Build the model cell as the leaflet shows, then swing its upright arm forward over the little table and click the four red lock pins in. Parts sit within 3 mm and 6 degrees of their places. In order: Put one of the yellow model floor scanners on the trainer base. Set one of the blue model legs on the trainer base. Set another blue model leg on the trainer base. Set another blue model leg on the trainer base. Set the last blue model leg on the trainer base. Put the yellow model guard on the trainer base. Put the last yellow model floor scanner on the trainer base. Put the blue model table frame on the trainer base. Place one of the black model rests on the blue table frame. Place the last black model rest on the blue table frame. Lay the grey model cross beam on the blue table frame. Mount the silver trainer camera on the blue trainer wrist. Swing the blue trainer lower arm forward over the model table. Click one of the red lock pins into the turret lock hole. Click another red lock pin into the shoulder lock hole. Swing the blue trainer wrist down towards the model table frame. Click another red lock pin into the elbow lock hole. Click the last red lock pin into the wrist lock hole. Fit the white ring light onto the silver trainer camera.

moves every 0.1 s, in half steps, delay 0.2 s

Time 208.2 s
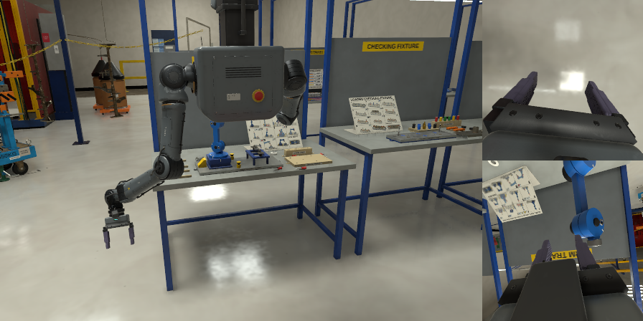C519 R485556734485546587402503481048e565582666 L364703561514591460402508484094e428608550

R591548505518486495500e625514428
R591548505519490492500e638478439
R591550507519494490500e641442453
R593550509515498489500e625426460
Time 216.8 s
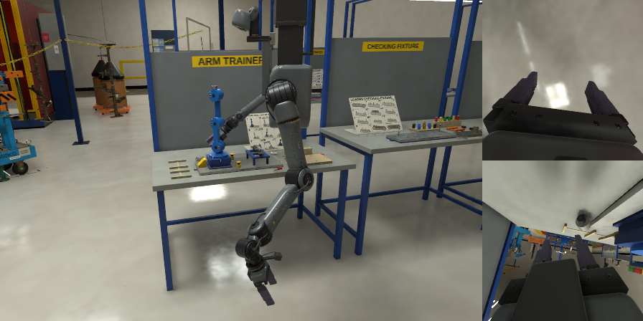C519 R445655798426565482547530417048e550562782 L527722506542591500482508402094e558627562

R518562503487480485500
R495552484485480485500
R465526463485480485500
R439496445487480485500
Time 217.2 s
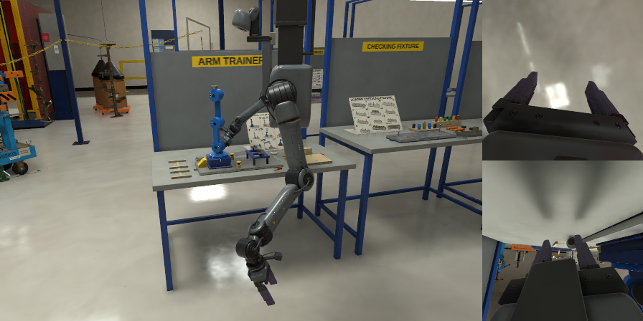C519 R451669800437569464561515423048e539575777 L527722506542591500482508402094e558627562

R427480438489482487500
R427478440491484489500e411486471
R442484450495490492500e438486479
R463494467498496496500e465494489
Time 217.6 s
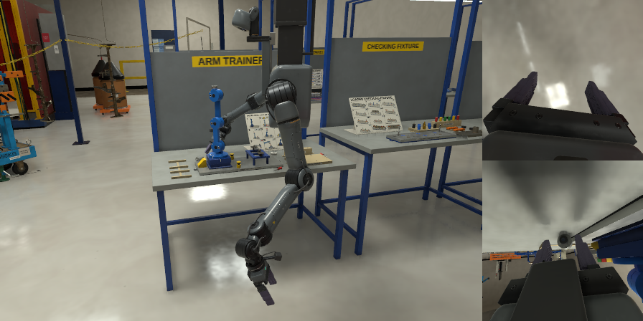C519 R437667787450570450572502431048e517575771 L527722506542591500482508402094e558627562

R483502483498498498500e483500491
hold
R498500498
hold
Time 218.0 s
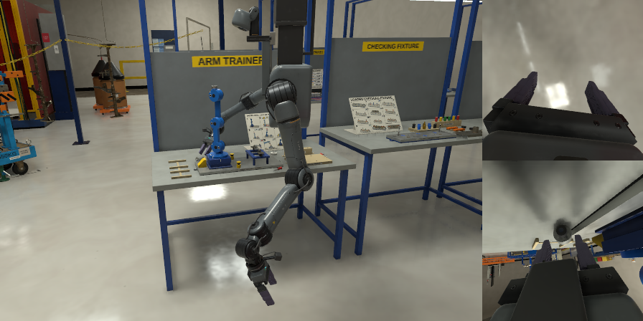C519 R431666783452570447574500433048e513575769 L527722506542591500482508402094e558627562

hold
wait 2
R502500500
hold
hold
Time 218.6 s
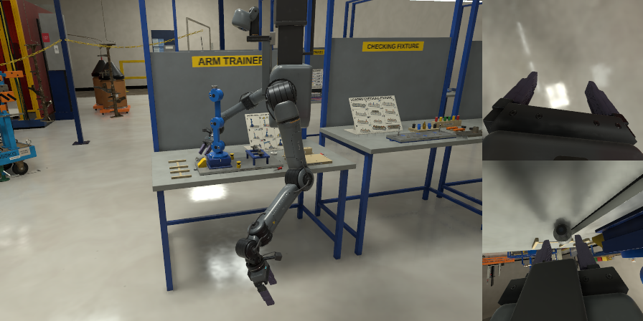C519 R431666783452570447574500433048e513575769 L527722506542591500482508402094e558627562

hold
R495510492
R489520485
R482528475500502500500
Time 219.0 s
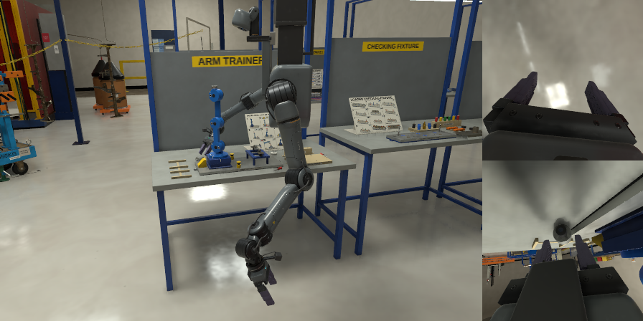C519 R431667782452570447574500433048e513575769 L527722506542591500482508402094e558627562

R478532474
R480530478
R483522485
R491512493
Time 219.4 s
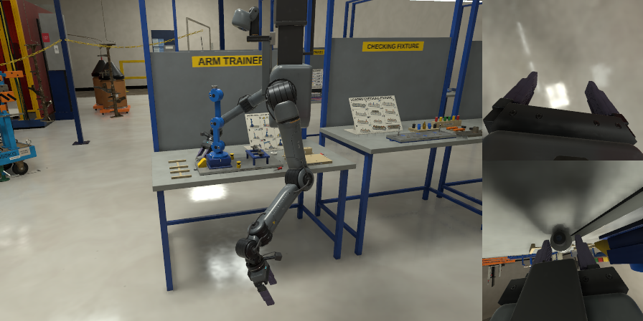C519 R427673777452570448573500432048e508580764 L527722506542591500482508402094e558627562

hold
hold
R498502496500500500460
R498502496500500500460
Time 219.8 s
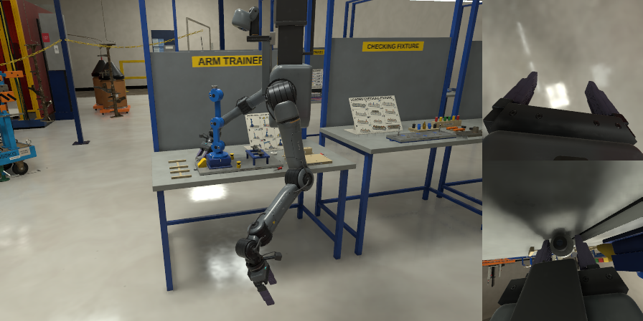C519 R426674776452570448573500432048e507581762 L527722506542591500482508402094e558627562

R498502496500500500460
hold
R500502498500500500460
hold
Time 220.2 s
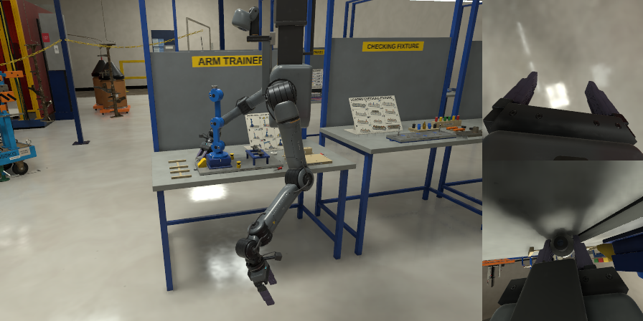C519 R426674776452570448573500432040e506581762 L527722506542591500483508402094e558627562

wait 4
R500492500
R500480500502502500500
R500460502502504502500
R500444504504506504500
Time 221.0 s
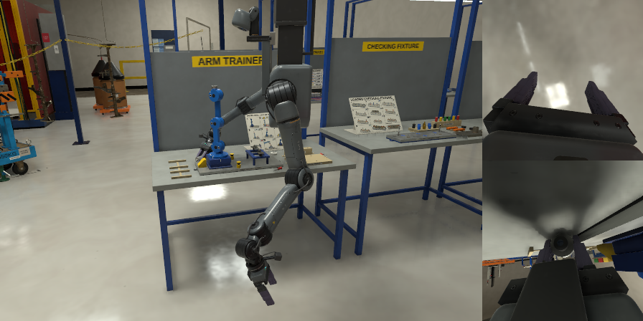C519 R426673776452570448573500432040e509579764 L527722506542591500483508402094e558627562

R498436506511512507500
R496436506517520511500e598472548
R495432508521526516500
R493422511526530520500
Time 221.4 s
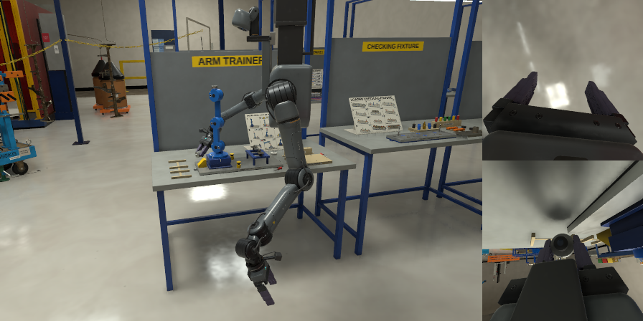C519 R425662777445572457568507427040e526572775 L527722506542591500482508402094e558627562

R493416511526532520500
R494420506521528516500
R496434502515518513500
R498458502509508507500
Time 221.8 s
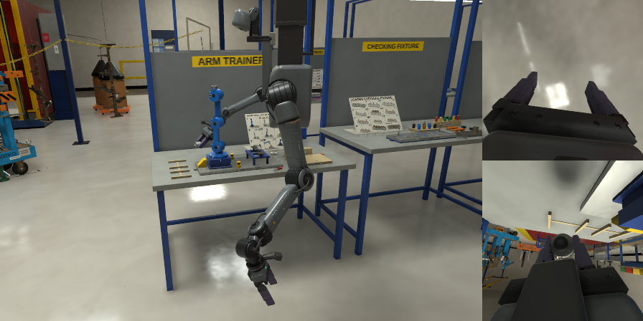C519 R424645779429569484547530417040e542561782 L527722506542591500483508402094e558627562

R500476502
hold
hold
R500500498
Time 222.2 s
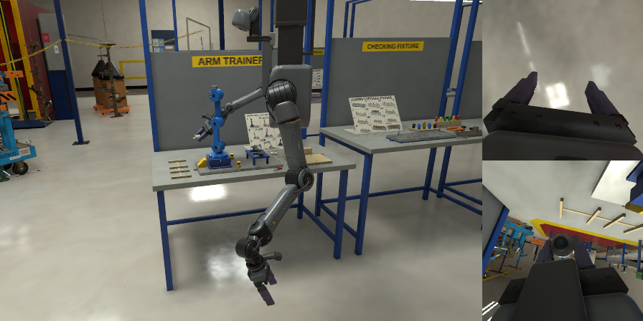C519 R424636780425566493541537416040e544557782 L527722506542591500483508402094e558627562

hold
B500501499
B501504494
B501508486
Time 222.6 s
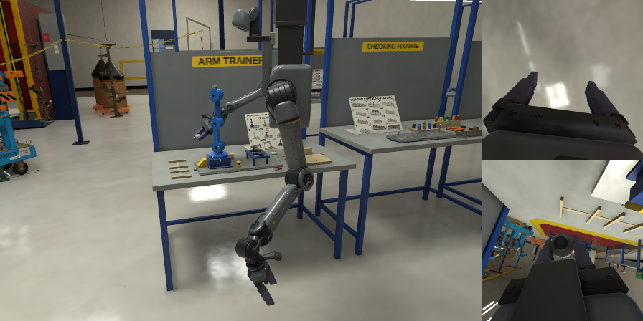C519 R424636779425566492541536416040e544557782 L527722506542591500482508402094e558627562

B502513477
B504518469
B505523461
B505527454
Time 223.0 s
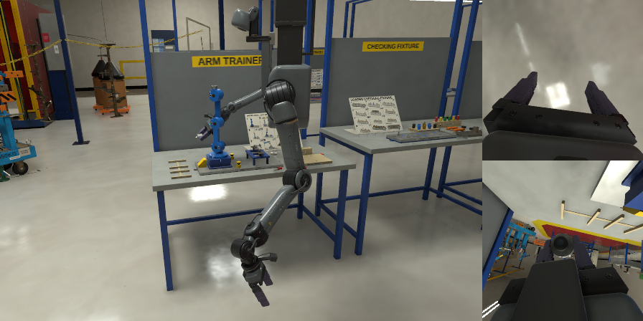C519 R431636782425566496536536414040e552557777 L519722504542591498477508403094e552627557

B506530447
B507533441
R498500500 B508537436
B509540431
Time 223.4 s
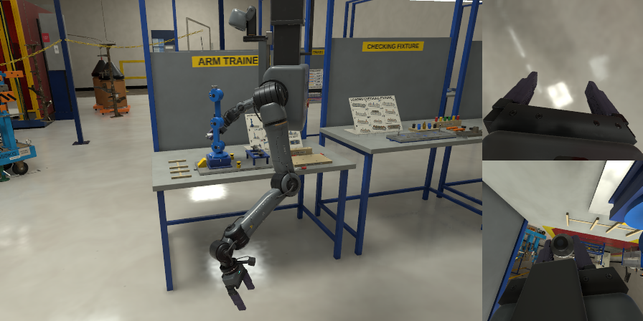C519 R450636787425566507523536410040e571557763 L496722498542591491463508407094e535627546

B510542427
B511544423
B511545421
B511546419
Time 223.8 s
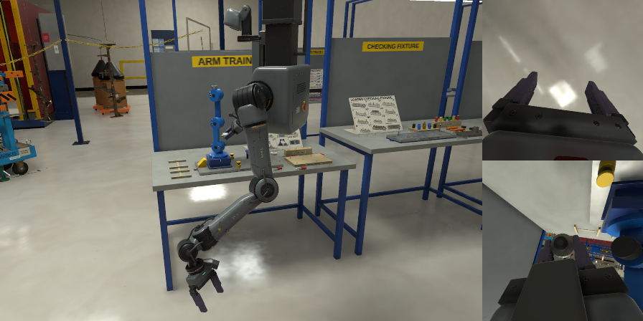C519 R478636788429566523503536407040e592557739 L461722497539591483444508417094e509627535

B511546418
B511546418
B511546420
B511545422
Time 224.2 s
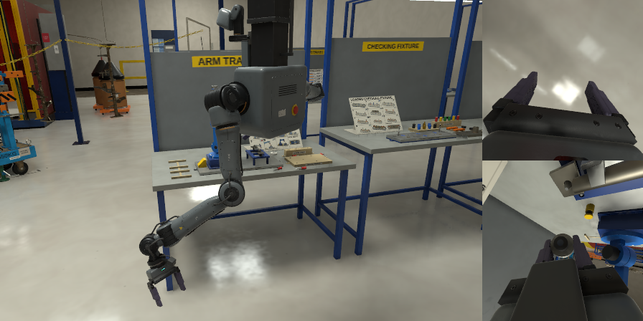C519 R507636784435566538483536408040e605557716 L427722503534591475428508431094e486627530

B510543425
B510541427
B509539432
B508536437
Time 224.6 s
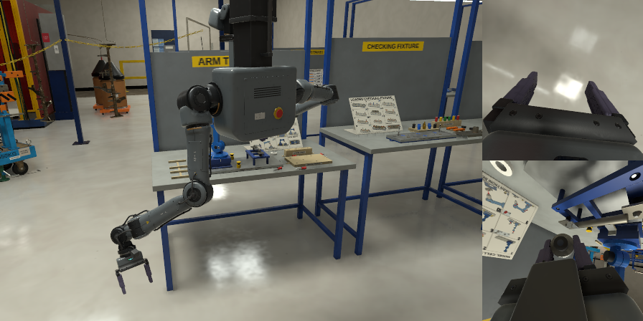C519 R539636771448566554459536416040e616557675 L388722521526591467412508453094e448627532

B507533443
B506529450
B505525457
B504520464
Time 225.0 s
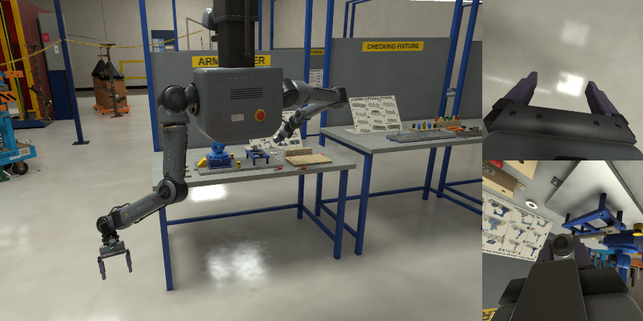C519 R559636757459566563444536425040e617557649 L364722539519590462405508470094e426627539

B503516471
B502511480
B501507489
hold
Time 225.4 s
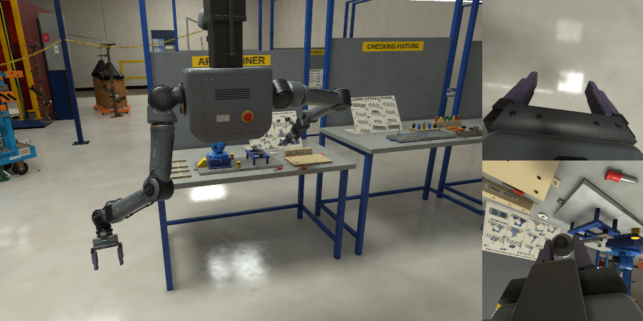C519 R569636747466566567437536431040e616557636 L352722551515591460402508480094e416627543

hold
hold
hold
hold
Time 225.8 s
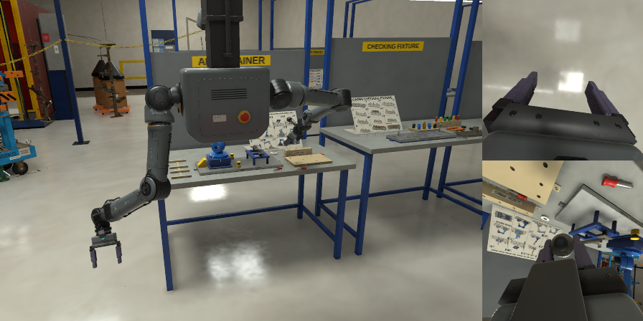C519 R570636746466566567436536432040e616557635 L351722553515591460402508482094e415627544

R492490505502504502500
R485476509504508504500
R473458518509520507500
R464442525513532515500
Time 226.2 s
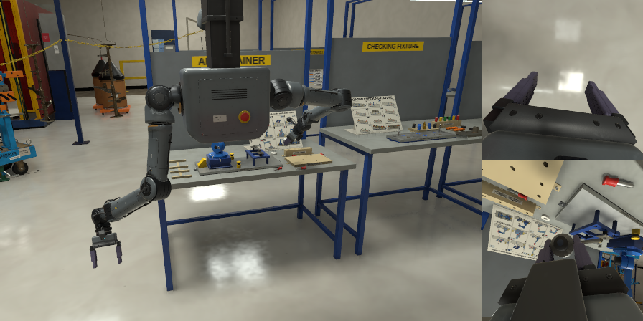C519 R569635747467565568435536434040e616557635 L351722553515591460402508482094e415627544

R458434527520540520500
R458434525524542524500
R460438521526542530500
R463438519529538534500
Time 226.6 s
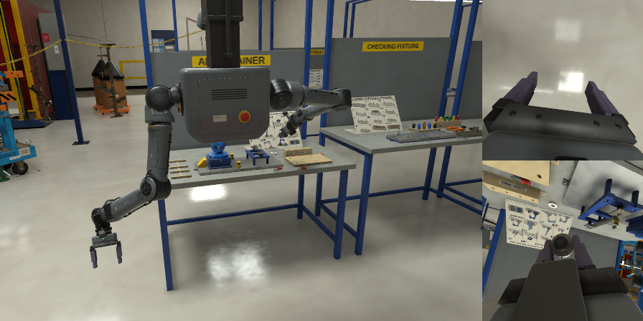C519 R562624751477555580419535452040e616557635 L351722553515591460402508482094e415627544

R463438519531534534500
R461438517531530538500
R457440515524524544500
R455440514516518549500
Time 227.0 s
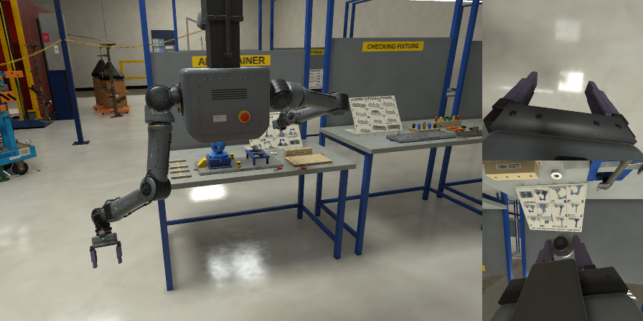C519 R553608756493531595402516488040e612566639 L351722553515591460402508482094e415627544

R451438514508512554500
R451440512502506556500
R451442510498504556500
R448444508496504556500
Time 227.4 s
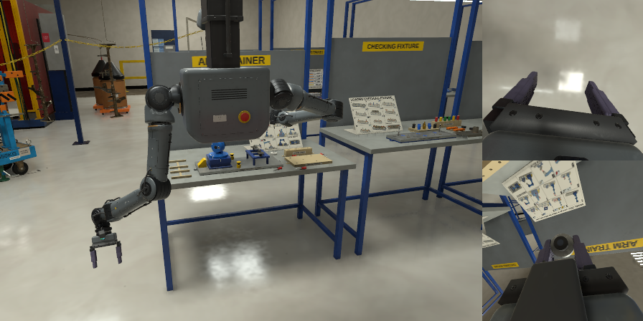C519 R543595759496519598403477500040e608572643 L351722553515591460402508482094e415627544

R450444508495504557500
R450446508495504557500
R450446506495504557500
R450446506495504557500e470522524
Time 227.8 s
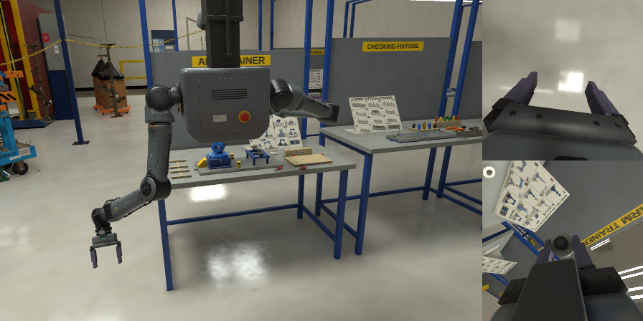C519 R532583761491519598421439505040e603576647 L351722553515591460402508482094e415627544

R452448504495504557500
R452450504493504557500
R450450502491504557500
R450448502491504557500
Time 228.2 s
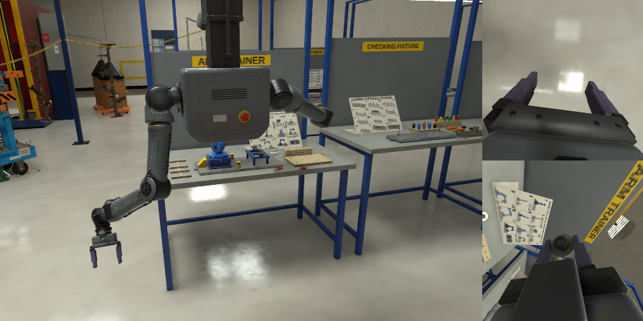C519 R521571762485519597455412510040e595582652 L351722553515591460402508482094e415627544

R450448502490504555500
R450448500490504555500
R450450498489506557500
R448452498489506557500
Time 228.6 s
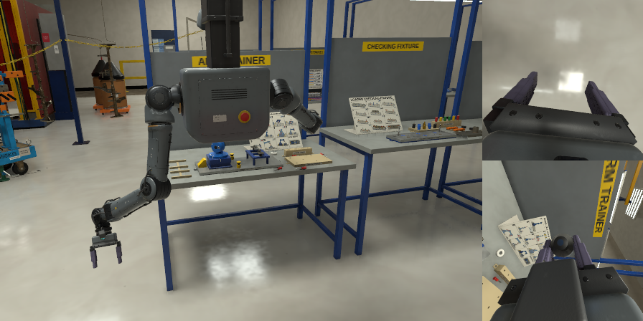C519 R510560762480519596496402519040e580590659 L351722553515591460402508482094e415627544

R446450498488504555500
R446448496486504555500
R445448494486504555500
R443448493484504553500
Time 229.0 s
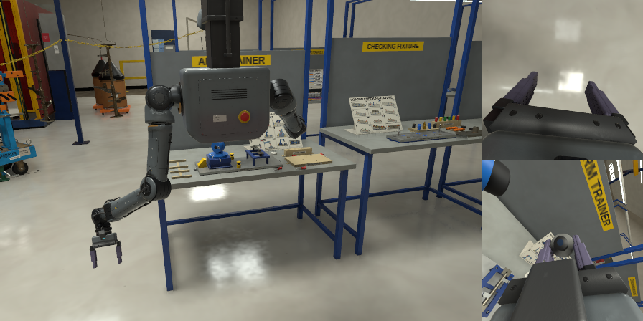C519 R498549761475519595538412527040e560596664 L351722553515591460402508482094e415627544

R439448489482504554500
R437450489480504552500
R441458487469506545500
R445466484459510535500
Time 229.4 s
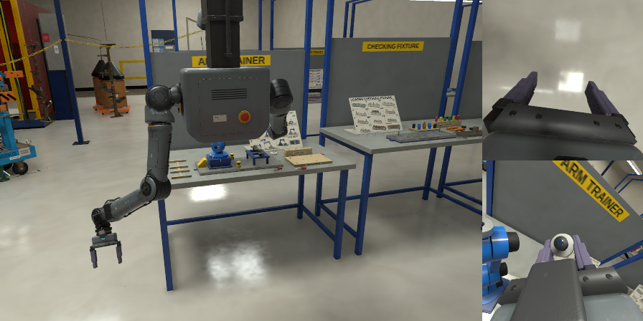C519 R487539760471520593567435535040e542597667 L351722553515591460402508482094e415627544

R442472481454514528500
R444476476452516522500
R441486469451520518500
R441498465453524516500
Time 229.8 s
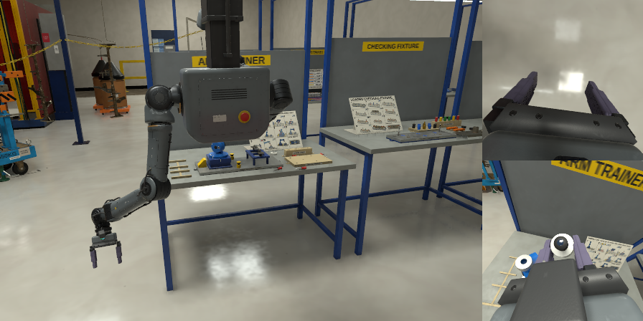C519 R473531756470541586586472543040e513583671 L351722553515591460402508482094e415627544

R449524466457526513500
R462546471465526511500
R478546482476518506500
R491534491488508503500
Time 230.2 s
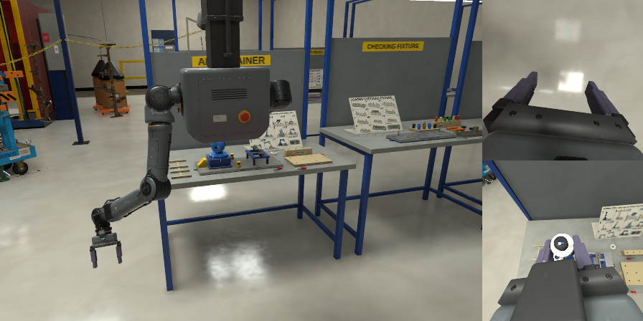C519 R461533748478565573595496532040e506573672 L351722553515591460402508482094e415627544

R498518498
hold
R500500500500500500500
R500500500
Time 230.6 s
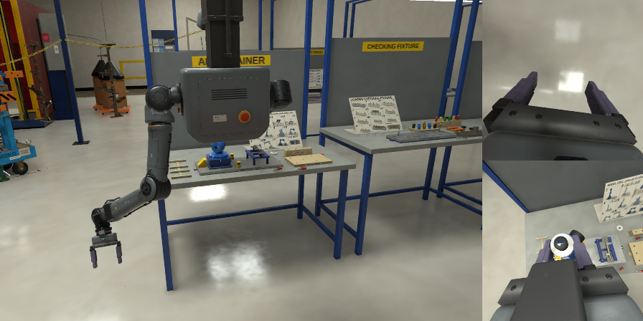C519 R459540747482571568597500526040e505575672 L351722553515591460402508482094e415627544

hold
R500500502500500498500
R498502504
R498506502
R500512500
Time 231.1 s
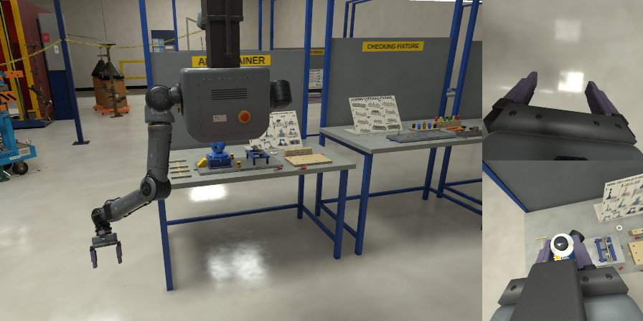C519 R459540747482571568597499526040e506574672 L351722553515591460402508482094e415627544

R500518500
R500520500
R502522500498500498500
R502520500496500498500
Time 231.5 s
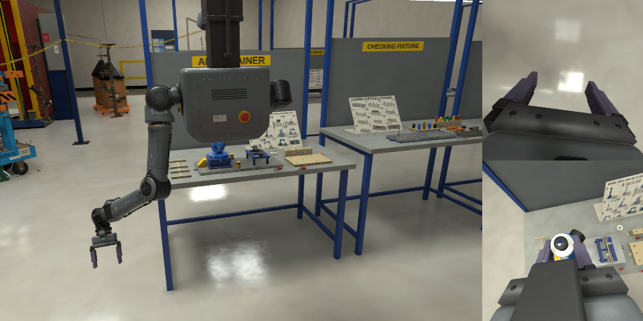C519 R459543747482571568597499526040e506576671 L351722553515591460402508482094e415627544

R502526502
R502530502494502498500
R502530502
hold
